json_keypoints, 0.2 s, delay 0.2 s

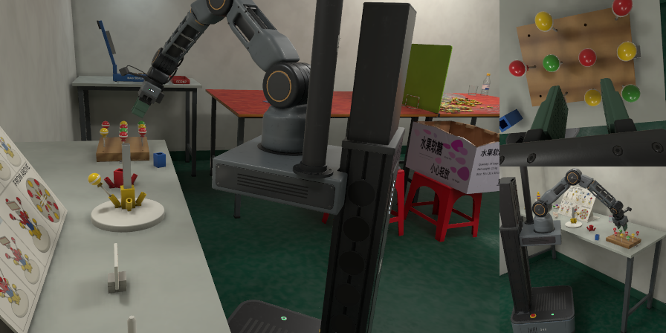R 619 -83 136, 35 33 -88, 66 -75 -2, 41. Base. Camera -281 1031 394, 38 -88 -30, -91 -41 5
{"arm": {"points": [576.5, -122.6, 241.5, 598.9, -60.0, 137.0, 639.0, -105.9, 135.9]}, "base": [0.0, 0.0, 0.000]}

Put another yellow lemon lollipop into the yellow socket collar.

{"arm": {"points": [579.2, -130.2, 226.9, 603.3, -68.2, 122.5, 643.0, -114.5, 122.0]}}
